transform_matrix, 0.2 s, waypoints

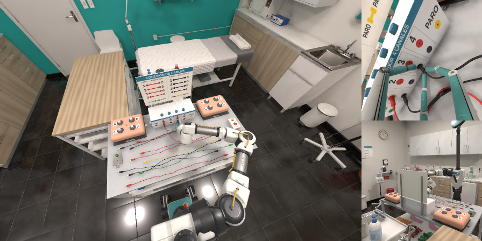R 714 -162 45, 81 -2 -59, -59 1 -81, 25, tips 0 -23 199, 11 13 200, -9 14 200. Base. Camera 151 -27 968, 53 -15 -84, -27 -96 0
matrix: -0.021 -0.590 0.807 0.714 -1.000 0.014 -0.016 -0.162 -0.002 -0.807 -0.590 0.045; gripper: 0.025; thumb: 0.000 -0.023 0.199; index: 0.011 0.013 0.200; middle: -0.009 0.014 0.200
base: 0.000 0.000 0.000

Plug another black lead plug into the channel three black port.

matrix: -0.022 -0.589 0.808 0.694 -1.000 0.015 -0.016 -0.165 -0.003 -0.808 -0.589 0.061; gripper: 0.026; thumb: 0.000 -0.021 0.199; index: 0.016 0.013 0.200; middle: -0.015 0.013 0.200
